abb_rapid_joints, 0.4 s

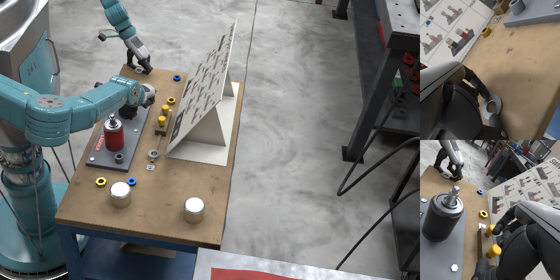R joints 101 30 -112 106 87 -28 16, 439 5 107, -10 14 -99, 44 89 8, 29, tips 16 16 107, 16 77 108, 6 44 74. L joints 42 89 -77 128 29 -28 47, 351 330 -4, 1 0 -100, -91 41 -1, 19, tips 17 -23 107, 18 -69 107, 6 -45 64. Torso joints 329. Base. Camera 729 -1095 1123, -4 71 -71, 99 14 8
T_ROB_R: MoveAbsJ [101.5,30.2,-111.9,106.4,86.9,-27.7,15.7], vmax, fine, tool0;
T_ROB_R: g_MoveTo 29.5;
T_ROB_R: Set_thumb [16.4,16.1,106.9];
T_ROB_R: Set_index [16.2,77.4,107.8];
T_ROB_R: Set_middle [6.1,43.7,74.2];
T_ROB_L: MoveAbsJ [42.1,88.7,-77.2,128.3,29.3,-28.3,47.3], vmax, fine, tool0;
T_ROB_L: g_MoveTo 18.6;
T_ROB_L: Set_thumb [16.6,-23.0,106.6];
T_ROB_L: Set_index [17.6,-68.5,107.1];
T_ROB_L: Set_middle [6.3,-44.6,63.6];
Set_torso [328.9];
Set_base [0.0,0.0,0.0];

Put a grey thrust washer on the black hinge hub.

T_ROB_R: MoveAbsJ [93.7,31.1,-101.9,94.4,111.4,-40.5,-29.6], vmax, fine, tool0;
T_ROB_R: g_MoveTo 29.7;
T_ROB_R: Set_thumb [15.8,16.0,107.4];
T_ROB_R: Set_index [16.1,78.1,107.6];
T_ROB_R: Set_middle [6.1,43.7,73.6];
T_ROB_L: MoveAbsJ [42.1,88.5,-77.2,128.1,29.4,-28.4,47.1], vmax, fine, tool0;
T_ROB_L: g_MoveTo 3.5;
T_ROB_L: Set_thumb [16.4,-25.2,105.1];
T_ROB_L: Set_index [18.1,-64.3,106.3];
T_ROB_L: Set_middle [6.3,-44.8,63.2];
Set_base [-0.1,0.1,0.0];
